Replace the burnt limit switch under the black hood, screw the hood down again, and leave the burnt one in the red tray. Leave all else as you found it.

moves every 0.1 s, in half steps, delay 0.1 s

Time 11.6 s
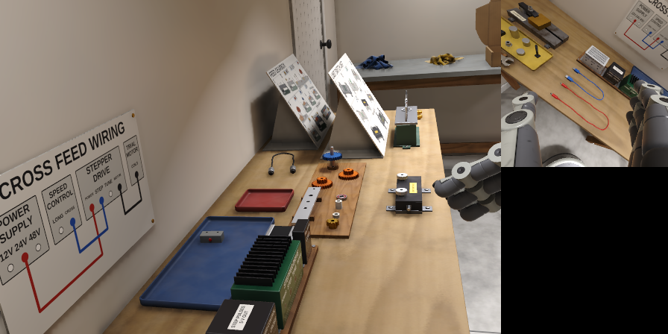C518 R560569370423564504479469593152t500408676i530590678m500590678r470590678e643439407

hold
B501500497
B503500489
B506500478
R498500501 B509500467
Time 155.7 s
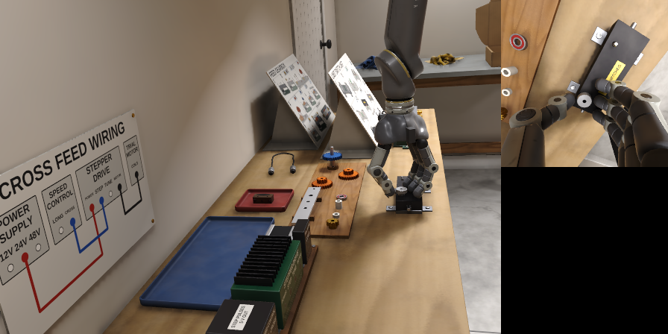C518 R577617537500600501594500533032t500471676i530526678m500526678r470526678e594457503

R500498500498394499500
R501498502500394500500
R500500500500394500500
R500500500500394500500
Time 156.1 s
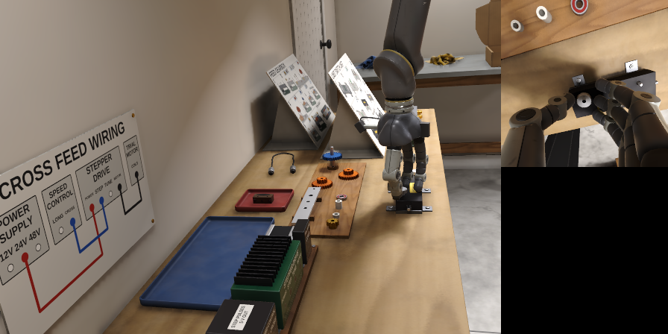C518 R578617537500600501539499592032t500471676i530526678m500526678r470526678e601456508

R500500500498394499500
R500500500498394499500
R500500500499394502500
R501500498499394502500
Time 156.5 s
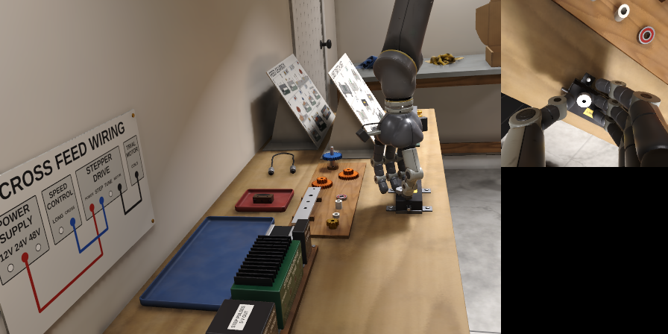C518 R577617537500600500459500591032t500471676i530526678m500526678r470526678e607456514

R502500501500394500500
R502500501500394500500
R500500500500394500500
R500500500500394500500
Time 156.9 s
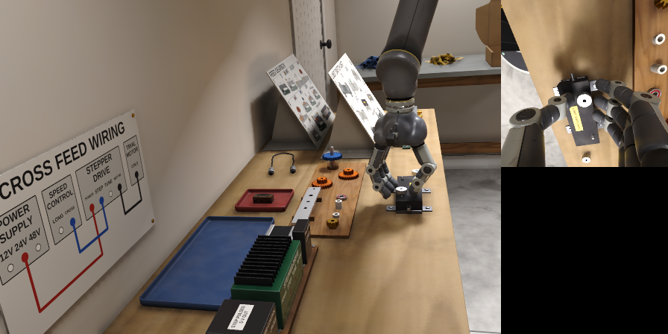C518 R577617537499600500405499531032t500471676i530526678m500526678r470526678e614457519

R500500500500392500500
R500500500500392500500
R500500500501394498500e536514529
R500500500500394500500
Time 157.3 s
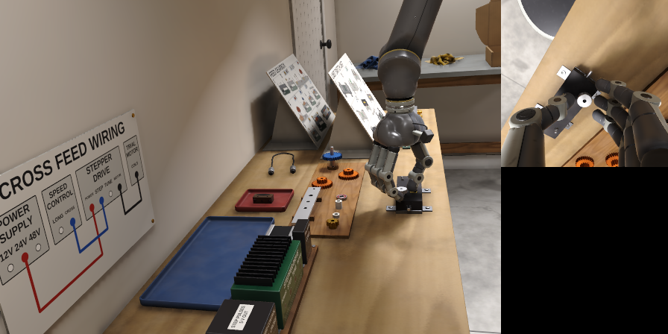C518 R578617537500600500413500451032t500471676i530526678m500526678r470526678e621460524

R499500502500394500500
R500500500500394500500
R499500498500394500500
R500500500500396500500
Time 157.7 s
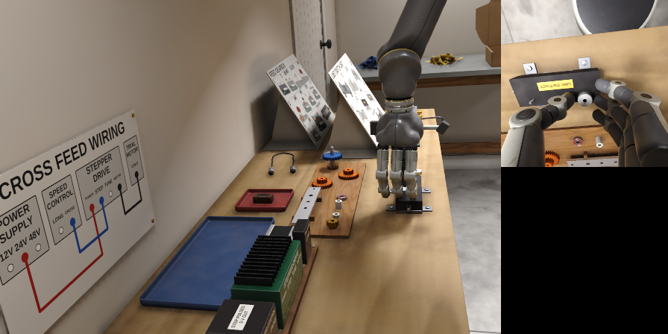C518 R577617537500600500476500403032t500471676i530526678m500526678r470526678e628463529

R500500500500398500500
R500500500500402500500e526516518
R500500500500402500500e535522522
R502500501500402500500e552538535
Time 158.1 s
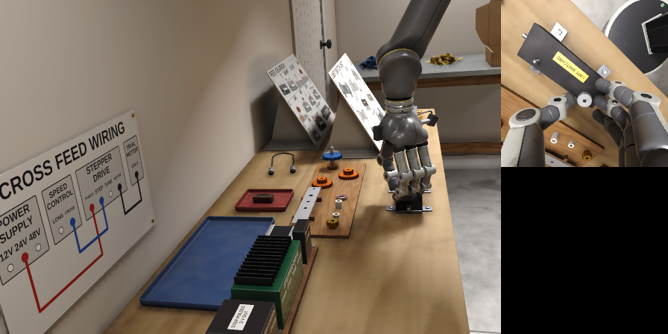C518 R577617537500600500552500414032t500471676i530526678m500526678r470526678e634467533

R502500501500416500500e560546537
R500500500500454500500
hold
hold
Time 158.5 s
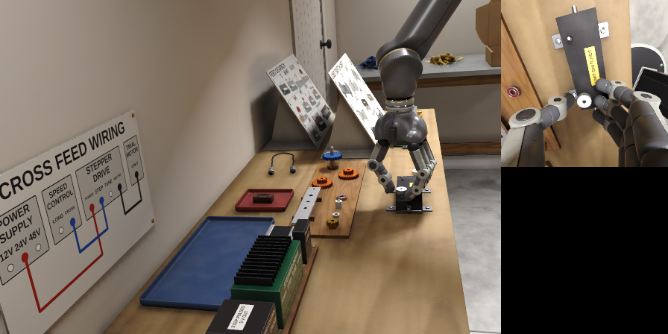C518 R578617537500600500586500449032t500471676i530526678m500526678r470526678e641472538

hold
Rt500504500i500495500m500496500r500495500
R500500500500504500500
R500500500500510500500t500504500i500495500m500496500r500495500
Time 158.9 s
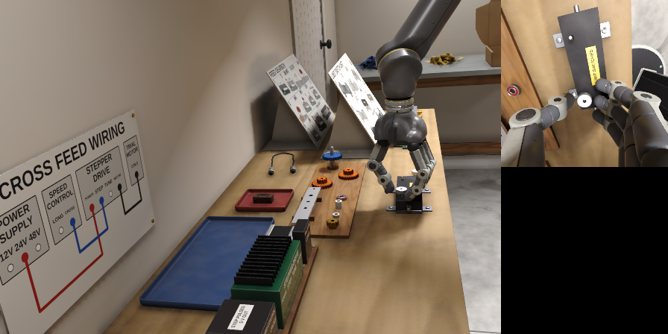C518 R578617537500600500586500448029t500473676i530524678m500525678r470524678e641472538

R500500500500514500500t500504500i500495500m500496500r500495500e505504504
R500500500500520500500t500504500m500496500
R500500500500530500500t500501500i500499500m500499500r500499500
R500500500500548500500t500505498i500498499m500498499r500499499
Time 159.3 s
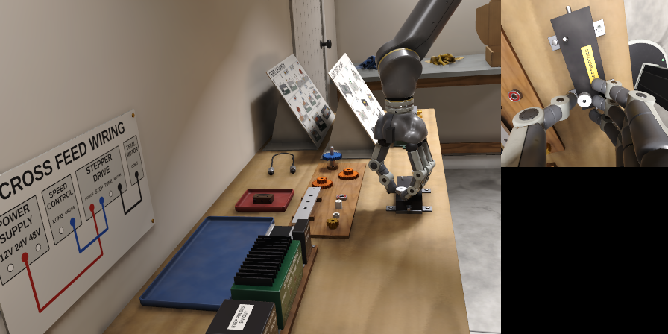C518 R578617537500600500578500437023t500476676i530519678m500522678r470519678e641473538

R500500500500568500500t500509496i500497498m500496498r500497498
R500500500500584500500t500510496i500496498m500494498r500496498e463470477
R501500498500596500500t500510497i500496499m500493498r500496499e429448455
R501498498500602500500e421448447
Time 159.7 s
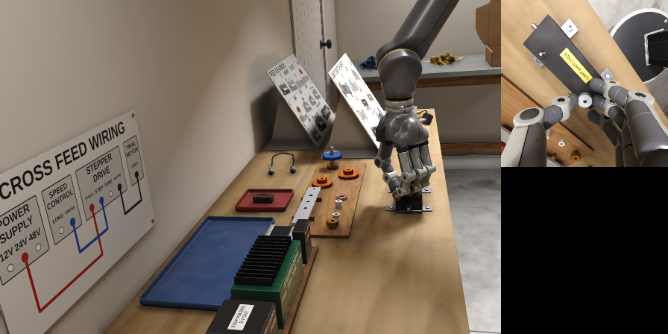C518 R577617537500600500533500406021t500478675i530516676m500522678r470516676e633466533

R501498498500602500500t500508498
R501498498500604500500t500509497i500499500m500492498
R501500498500606500500i500499500r500499500
R499500498500608500500m500491498
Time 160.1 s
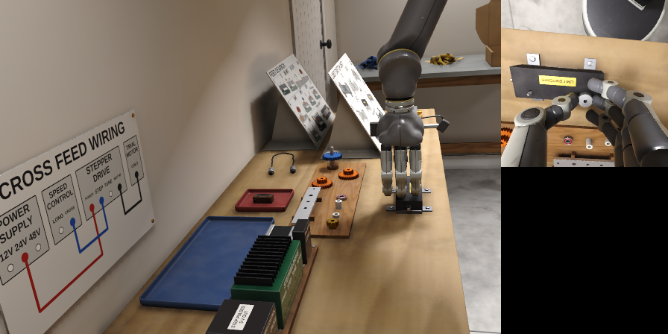C518 R578617537500600500455500411021t500479675i530513676m500523678r470514676e623461526

R499500498500608500500i500499500
R498500499500608500500
R498500499500606500500t500509497i500499500r500499500
R496500499500606500500m500490497
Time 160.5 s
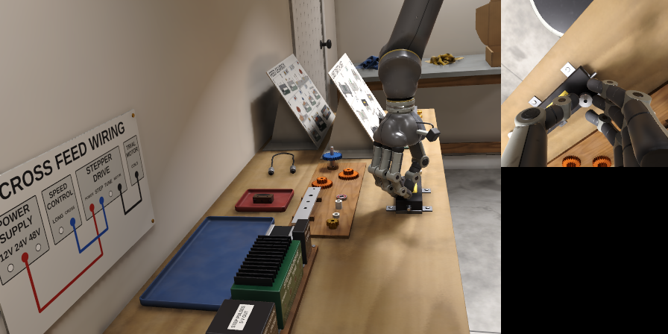C518 R578617537500600500404500473020t500479675i530513676m500522678r470513676e616458521

R498500499500608500500
R498500501500608500500
R498500501500608500500
R498500501500608500500
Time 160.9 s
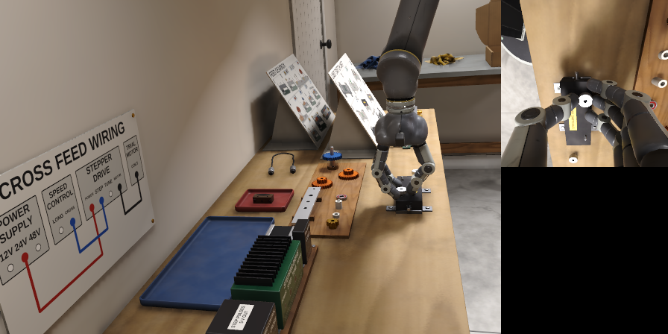C518 R578617537500600500415500553020t500479675i530512676m500522678r470512676e609457516

R498500501500608500500
R497500503500606500500
R499500504500606500500
R499500504500608500500
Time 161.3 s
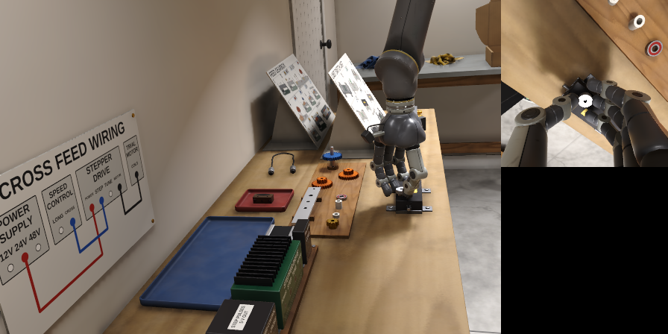C518 R578617537500600500481500598020t500479675i530512676m500522678r470512676e603456511

R499500502501608498500e475500478
R501500502501608498500
R501500502500608500500
R501500502500608500500
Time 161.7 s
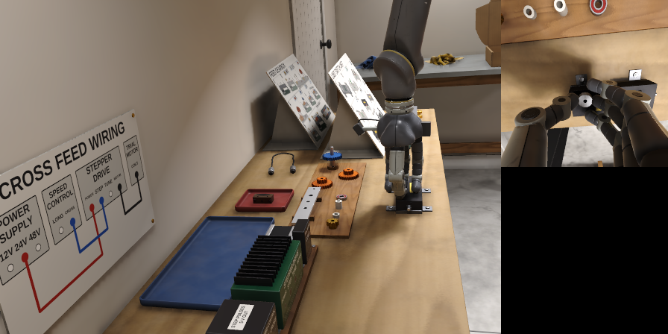C518 R577617537500600500560500580020t500479675i530512676m500522678r470512676e597456506

R501500502500606500500
R502500501500606500500
R502500501500608500500
R502500501501608498500
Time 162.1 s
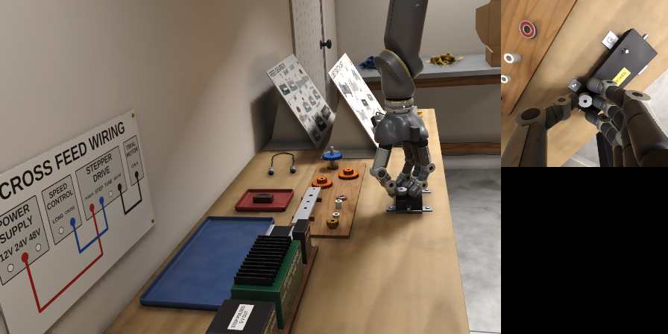C518 R577617537500600500599500510020t500479675i530512676m500522678r470512676e591457500

R502500501501608498500
R502500499500606500500
R502500499500606500500e467512470
R502500499500608500500
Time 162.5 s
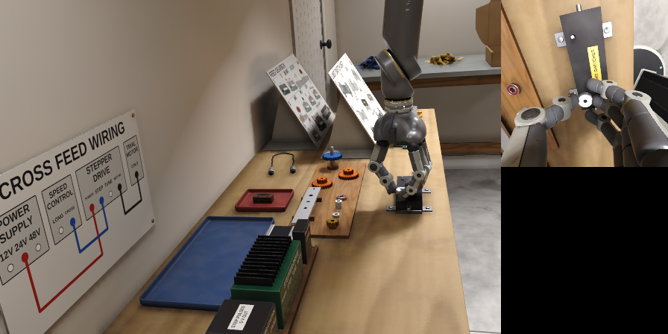C518 R577617537500600500575500434020t500479675i530512676m500522678r470512676e583460493

R502500499500604500500
R501500498501570498500
R501500498501526498500
hold
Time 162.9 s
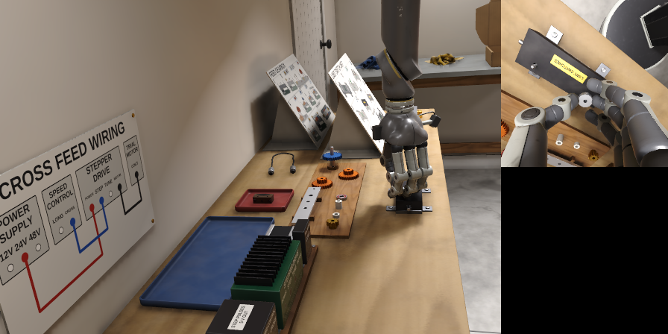C518 R577617537500600500521500402020t500479675i530512676m500522678r470512676e577463487

hold
R501500498500496500500t500506498m500494498
R501500498500492500500t500501500m500499500
R501500498500484500500t500499500i500501500m500501500r500501500
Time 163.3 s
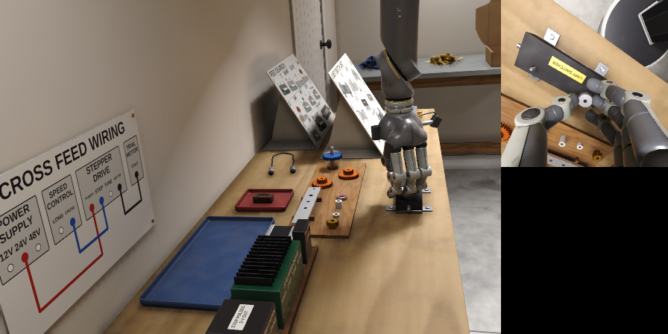C518 R577617537500600500522500403021t500478675i530512676m500522678r470512676e577463487

R501500498500472500500t500497500i500503500m500503500r500503500
R501500498500446500500t500497500i500505500m500504500r500505500
R500500500500422500500t500495500i500509501m500505500r500509501e533484532
R500500500500404500500t500494500i500510502m500502500r500510502
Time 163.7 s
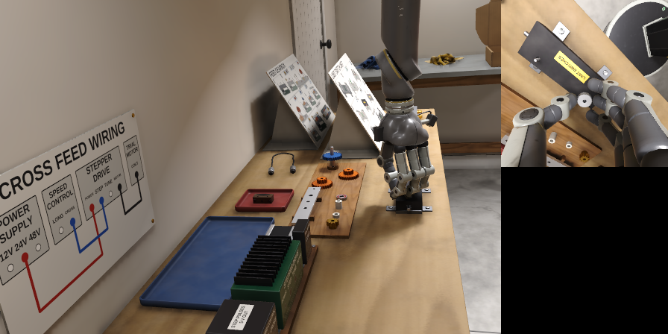C518 R578617537500600500552500415028t500475676i530515676m500526678r470516676e581460491

R499498502500396500500i500509502
R500500500500394500500t500499500i500506501r500505501
R500500500500392500500
R500498500498392499500r500502500
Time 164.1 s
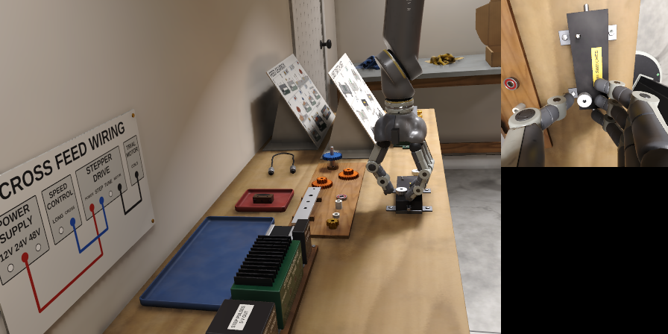C518 R577617537500600501597500478034t500470676i530525678m500527678r470525678e589458498

R500498500498394499500
R500500500499394502500
R500500500499394502500
R502500501500394500500
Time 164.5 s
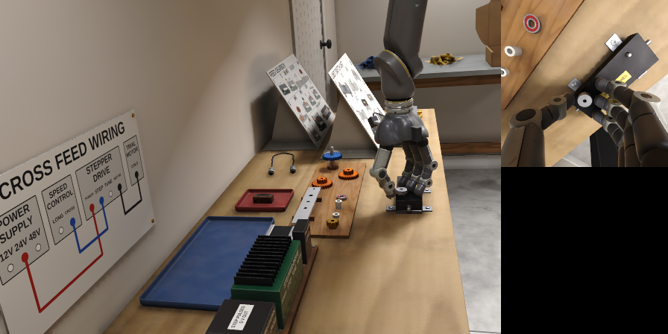C518 R577617537500600500582500557033t500471676i530526678m500527678r470526678e596456504

R500500500500392500500
R500500500498394499500
R500500500498394499500e536500529
R500500500500394500500
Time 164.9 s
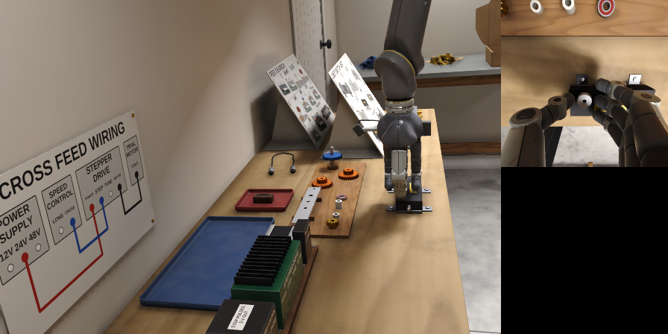C518 R578617537500600500514500599033t500471676i530526678m500527678r470526678e602456510

R500500500500394500500
R500500500500392500500
R500500500500394500500
R502500501498394499500
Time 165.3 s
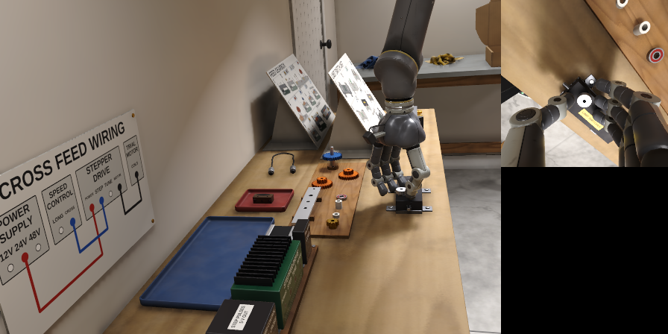C518 R577617537500600501436500577033t500471676i530526678m500527678r470526678e608457515

R500500500498394499500
R499500502500394500500
R500500500500394500500
R501500498500392500500
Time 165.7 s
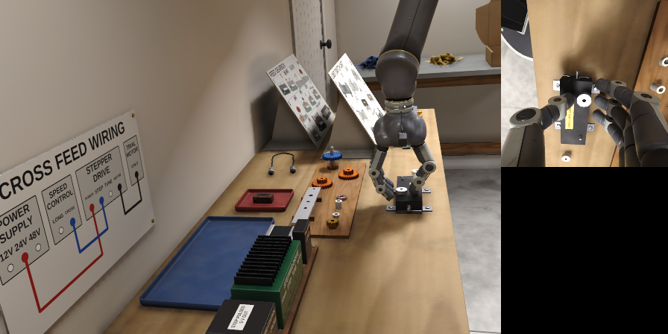C518 R577617537500600500400500505033t500471676i530526678m500527678r470526678e615458520

R500500500500394500500
R500500500500394500500
R500500500500392500500
R500500500498392499500
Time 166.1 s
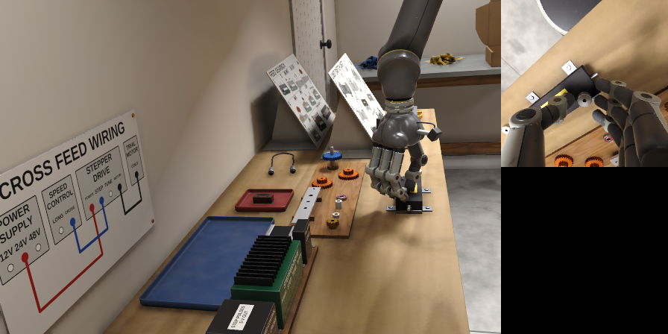C518 R577617537500600500429500430033t500471676i530526678m500527678r470526678e621460525

R500500500500394500500e536516527
R500500500500396500500
R502500501500398500500
R500500500500398500500
